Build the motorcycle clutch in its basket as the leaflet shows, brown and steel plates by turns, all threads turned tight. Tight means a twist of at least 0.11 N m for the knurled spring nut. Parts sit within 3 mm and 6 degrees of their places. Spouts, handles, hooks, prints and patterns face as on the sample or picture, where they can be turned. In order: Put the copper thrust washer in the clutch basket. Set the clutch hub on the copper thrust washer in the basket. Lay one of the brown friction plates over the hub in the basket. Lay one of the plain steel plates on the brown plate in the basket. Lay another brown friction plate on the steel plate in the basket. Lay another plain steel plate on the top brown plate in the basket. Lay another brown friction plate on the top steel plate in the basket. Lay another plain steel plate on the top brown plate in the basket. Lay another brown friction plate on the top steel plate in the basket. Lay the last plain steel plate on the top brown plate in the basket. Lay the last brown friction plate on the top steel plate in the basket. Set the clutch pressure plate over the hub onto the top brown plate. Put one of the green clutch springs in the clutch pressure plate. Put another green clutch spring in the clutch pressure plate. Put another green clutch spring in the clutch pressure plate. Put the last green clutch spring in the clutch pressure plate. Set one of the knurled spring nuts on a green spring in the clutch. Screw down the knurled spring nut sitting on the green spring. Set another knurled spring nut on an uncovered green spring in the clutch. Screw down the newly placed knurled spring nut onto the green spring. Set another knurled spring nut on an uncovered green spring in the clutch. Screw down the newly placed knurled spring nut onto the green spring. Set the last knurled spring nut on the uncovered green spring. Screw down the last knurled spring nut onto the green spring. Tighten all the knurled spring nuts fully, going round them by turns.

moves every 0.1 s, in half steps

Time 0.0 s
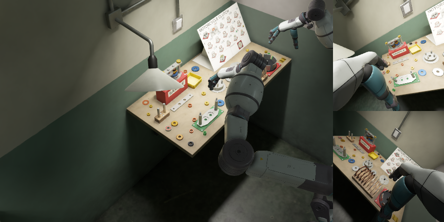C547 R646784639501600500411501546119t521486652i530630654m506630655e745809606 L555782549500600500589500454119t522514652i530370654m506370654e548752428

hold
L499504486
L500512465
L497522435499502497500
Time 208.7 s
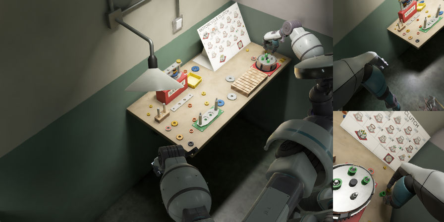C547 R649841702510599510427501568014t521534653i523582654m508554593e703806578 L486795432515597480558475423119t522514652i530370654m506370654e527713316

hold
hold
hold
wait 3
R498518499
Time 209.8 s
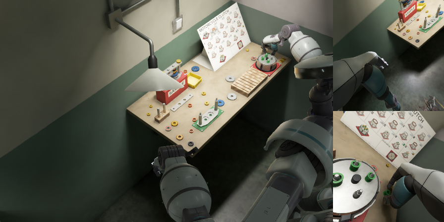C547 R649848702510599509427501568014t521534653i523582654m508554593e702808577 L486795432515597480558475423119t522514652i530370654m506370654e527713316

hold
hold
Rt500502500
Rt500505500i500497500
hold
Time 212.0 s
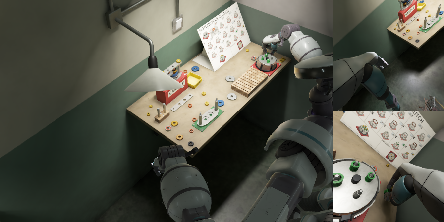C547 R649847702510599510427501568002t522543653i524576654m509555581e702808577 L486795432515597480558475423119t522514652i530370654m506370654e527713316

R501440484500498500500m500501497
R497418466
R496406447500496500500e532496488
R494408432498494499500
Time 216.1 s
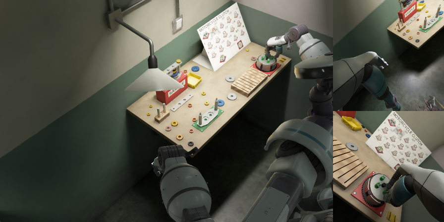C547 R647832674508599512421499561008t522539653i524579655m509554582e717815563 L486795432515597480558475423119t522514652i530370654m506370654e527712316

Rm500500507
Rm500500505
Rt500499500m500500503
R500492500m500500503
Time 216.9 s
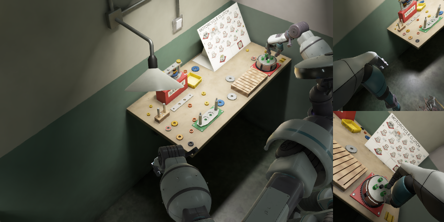C547 R647827674508599512421499561010t521537653i524579655m509554593e717813564 L486795432515597480558475423119t522514652i530370654m506370654e527712316

hold
hold
hold
hold
Rt500498501i499503501
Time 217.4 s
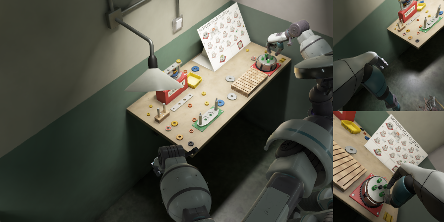C547 R647825674508599512421499561010t521537653i524579655m509554593e717813565 L486795432515597480558475423119t522514652i530370654m506370654e527712316

Rt499488503i498515503
Rt500471503i498532502
Rt501462500i499539499
Rt501461496i500535495
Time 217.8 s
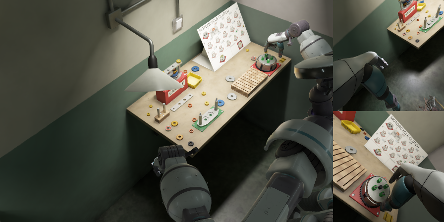C547 R647825674508599512421499561059t521505656i521616657m509554593e717813565 L486795432515597480558475423119t522514652i530370654m506370654e527712316

hold
hold
hold
hold
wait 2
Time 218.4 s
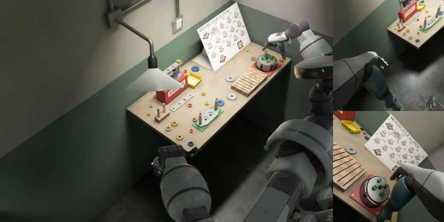C547 R647825674508599512421499561083t522486652i522624654m509554593e717813565 L486795432515597480558475423119t522514652i530370654m506370654e527712316

R481490493t500502500i500498500
R457476482499500502500t500505501i500495500
R431462472t500508501i500492500
R411454462500502500500t500510501i500494499
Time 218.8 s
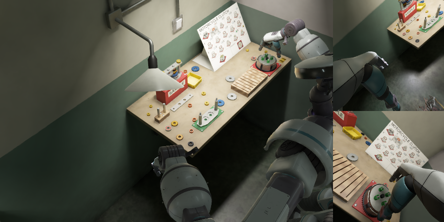C547 R636819670507599512421498561072t522493653i522615656m509554593e714813566 L486795432515597480558475423119t522514652i530370654m506370654e527713316

R401448459t500511500
R398448458t499511500i499495499e444498530
R396446458498500501500t499511500i499493499
R396448456498502501500t500510500i500490496
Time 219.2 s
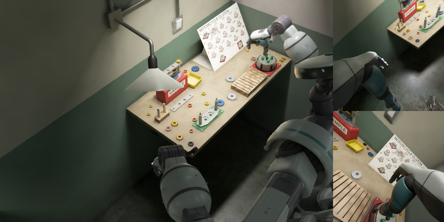C547 R614808661508599511422499562054t521506653i521607655m509554593e703812573 L486795432515597480558475423119t522514652i530370654m506370654e527713316

R398446456t501510497i501490491
R398448456t501511490i502490486
R396450458498500501500t502511483i503491484
R394456457497502503500t502509483i502491489e408494524
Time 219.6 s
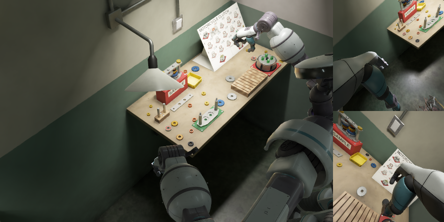C547 R591797651507599510422499563032t523521641i524593638m509554593e687809580 L486795432515597480558475423119t522514652i530370654m506370654e527713316

R392462455t502507489i502491495e403496518
R388470454t500506496i500497499
R388476454499502502500t500504499i501496500
R388484454t500503500i501497500
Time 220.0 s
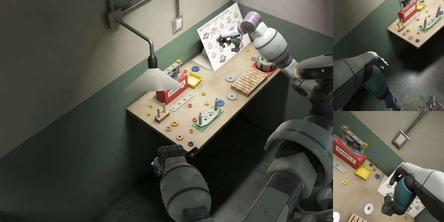C547 R567791641506599509424499564023t524527634i525587635m509554593e666808583 L486795432515597480558475423119t522514652i530370654m506370654e527713316

R387492453498502501500t500501500i500497500
R385496453498502501500t500502500
R385498451499502502500t500500499
R387500451499502502500t501504498i501495498m500500498
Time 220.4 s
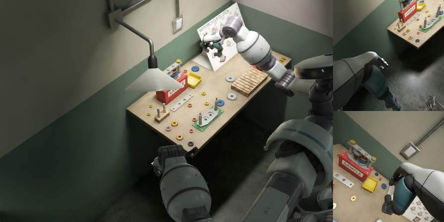C547 R542790631506599508425500566020t524529633i525584635m509554593e646806582 L486795432515597480558475423119t522514652i530370654m506370654e527713316

R387500453499502502500t500501500i500499500m500501500
R387500453499502502500t500501500i500499500
R387500451499502502500t500501501i500503501m500500501
R387500451499504502500
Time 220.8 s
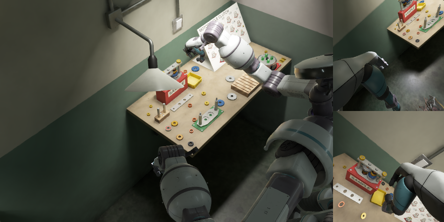C547 R518790620506600507426500567017t525531633i526583635m509555593e626803578 L486795432515597480558475423119t522514652i530370654m506370654e527713316

R387500453i500501500
R385500453499502502500e418470473
R385500451499502504500e437448496
R387500451499502504500e455424520
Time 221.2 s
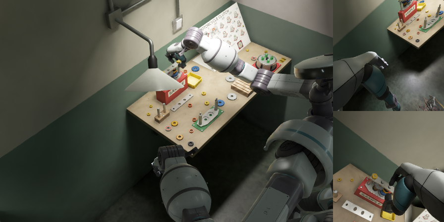C547 R492790610506600506428500569017t525532633i526584635m509554593e608795573 L485795432515597480558475423119t522514652i530370654m506370654e527713316

R390500456499502504500e447424510
R390504456499502504500e429444478
R388516454499502504500e419464454
R392532455499504504500e422474445
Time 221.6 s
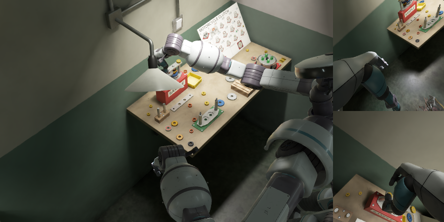C547 R469792600505600504429501570017t525532633i526584635m509554593e593781570 L486795432515597480558475423119t522514652i530370654m506370654e527713316

R407562461e440490448
R427586471499502504500
R459610484
R481620495499502504500
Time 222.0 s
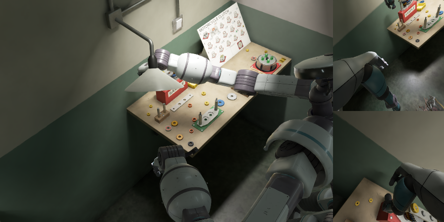C547 R455811594505600503430501572017t525532633i526584635m509554593e582780559 L486795432515597480558475423119t522514652i530370654m506370654e527713316

R494628500
R499626502499502502500
R502622501499502502500
R502612501e512532487
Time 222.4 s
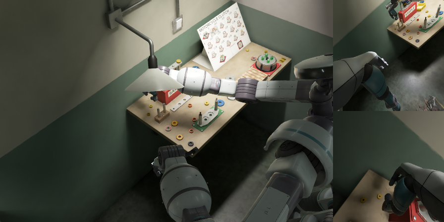C547 R454837594504600503431501572017t525532633i526584635m509554593e584790553 L486795432515597480558475423119t522514652i530370654m506370654e527713316

R502586501e511516499
R503556503e509502507
R502526501e505500505
R502508501e503500503
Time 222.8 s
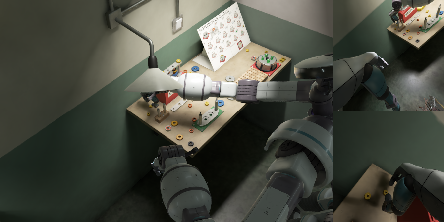C547 R455848594504600503431500572017t525532633i526584635m509554593e585791554 L486795432515597480558475423119t522514652i530370654m506370654e527712316

hold
hold
hold
hold
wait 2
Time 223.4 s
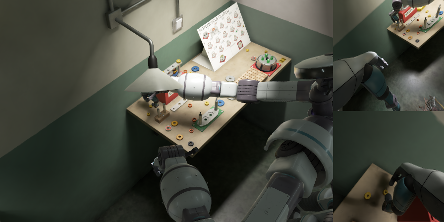C547 R455848594503600503431500572017t525532633i526584635m509554593e585791554 L486795432515597480558475423119t522514652i530370654m506370654e527713316

hold
R499516504499502502500
R498532506
R499536502
R498526499e496496499
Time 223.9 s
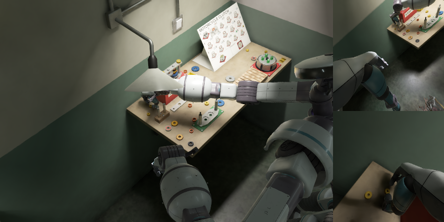C547 R455853595503600502432500573017t525532633i526584635m509554593e585792552 L486795432515597480558475423119t522514652i530370654m506370654e527713316

R500514500e499494504
Re499498504
hold
hold
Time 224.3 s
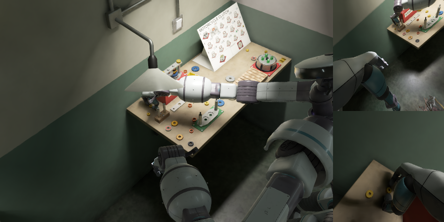C547 R455855595503600502432500573017t525532633i526584635m509554593e585791553 L486795432515597480558475423119t522514652i530370654m506370654e527713316

Rt500502500i500499500
Rt499505500i500495500
hold
Rt500504500i501495500
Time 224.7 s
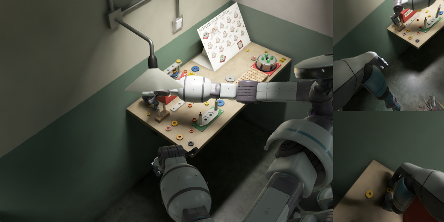C547 R455854595503600502432500573011t524536633i526580635m509554593e585791553 L486795432515597480558475423119t522514652i530370654m506370654e527712316

Ri500495500
Ri500495500
Rt500501500i500495500
Rt500502500i501495500
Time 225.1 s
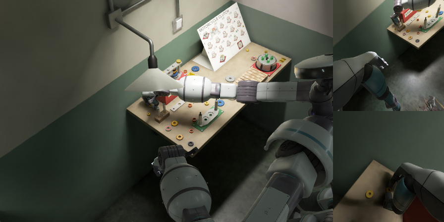C547 R454854595503600502432500573007t524538634i527575635m509554593e585791553 L486795432515597480558475423119t522514652i530370654m506370654e527712316

Rt500500499i500499499
Rt500502498i500498498m500500497
Rt501503498i501497498m500499496
hold
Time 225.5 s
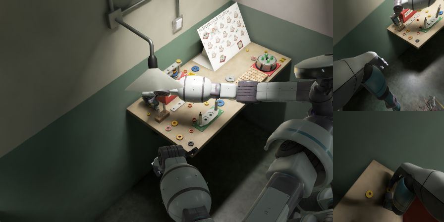C547 R455854595503600502432500573006t524538633i527574635m509554590e585791553 L486795432515597480558475423119t522514652i530370654m506370654e527712316

Rt501505499i501496499m500500496
Ri500496499m500500496
Rm500500496
Rt500505498i500495498m500500496
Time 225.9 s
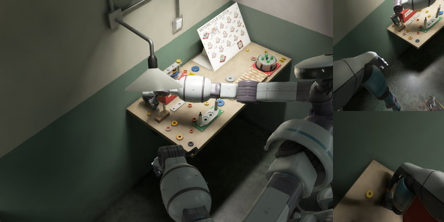C547 R455854595503600502432500573005t525539633i527574635m509554585e585791553 L486795432515597480558475423119t522514652i530370654m506370654e527712316

R500494500m500500496
R500486500m500500496
R500482500
R500480500m500501497
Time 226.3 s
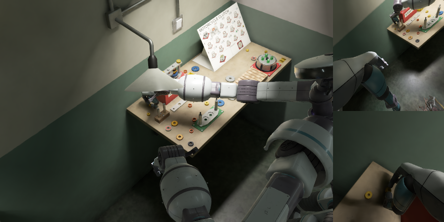C547 R455852595503600502432500573004t524539633i527573635m509554581e585791554 L486795432515597480558475423119t522514652i530370654m506370654e527712316

R500466500
R500446500498498499500
R499416502498494499500
R499392502500492500500
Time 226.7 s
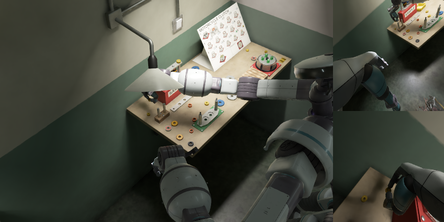C547 R454837595502600502430500571005t524539633i527573635m509555579e586789557 L486795432515597480558475423119t522514652i530370654m506370654e527712316

R500378500500490500500e501460534
R502376501498490499500e498454535
R509372505498490499500e501452534
R519376507498488499500e509458534
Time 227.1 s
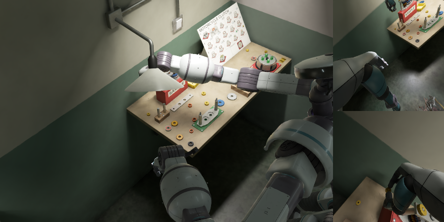C547 R456810595502600502424500565005t524539633i527573635m509555579e587780564 L486795432515597480558475423119t522514652i530370654m506370654e527713316

R545388519498486499500e529472546
R571408529498484499500e552490557
R597438540498484499500e576510563
R612466546498484499500e591524561
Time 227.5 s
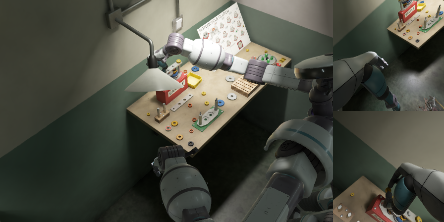C547 R472793601501600502417500556005t524539633i527573635m509555579e597778575 L486795432515597480558475423119t522514652i530370654m506370654e527712316

R619490549497486497500e602532558
R619498549496486499500e606530553
R619502549498486499500
R621502549498486499500
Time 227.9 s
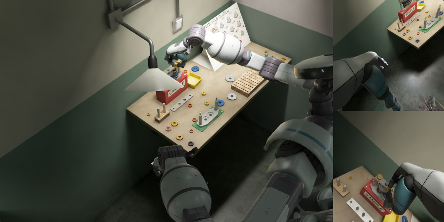C547 R497792612500600502412499547005t524539633i527573635m509555579e620785587 L486795432515597480558475423119t522514652i530370654m506370654e527712316

R621504549497486497500
R621504549497486497500
R619502549498486499500
R621504549498486499500
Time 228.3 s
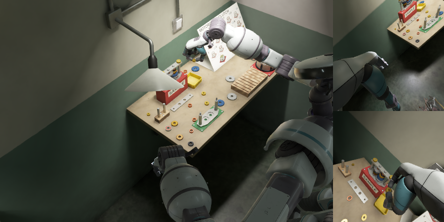C547 R523792622500600502407500537005t524539633i527573635m509555579e644789593 L486795432515597480558475423119t522514652i530370654m506370654e527712316

R621504549496486499500
R621502549496486499500e610490517
R621502551498486499500
R621504551498486499500
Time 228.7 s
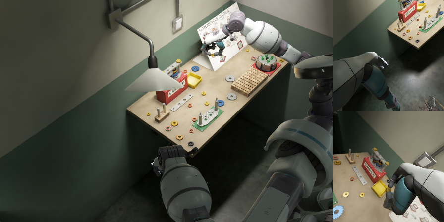C547 R549792632500600501404500527005t524539633i527573635m509555579e668788596 L486795432515597480558475423119t522514652i530370654m506370654e527712316

R619510549498486499500
R619514549498488499500
R619522549499490498500
R617530548499490498500
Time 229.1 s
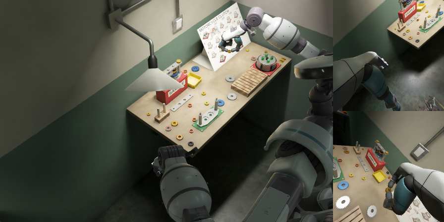C547 R575796642501600501402500518005t524539633i527573635m509555579e691785595 L486795432515597480558475423119t522514652i530370654m506370654e527712316

R612540544498490499500
R610548544498492499500
R608556543498494499500
R604560542498496499500
